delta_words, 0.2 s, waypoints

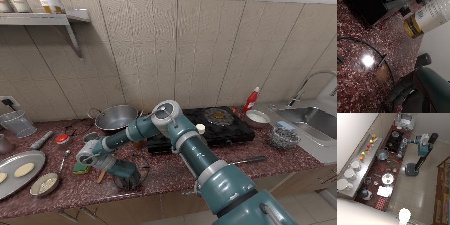R -180 556 241, 4 96 -27, 98 2 21, 22, tips 15 28 124, 21 65 126, 4 65 125, -12 66 122, -28 68 109. Base. Head -21 35. Camera 1430, 0 58 82, 100 0 0

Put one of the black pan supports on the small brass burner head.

R down 10 tipaway 0 open 1t500500500i500500500m500500500r500501500l500500500 B500500500 E501500
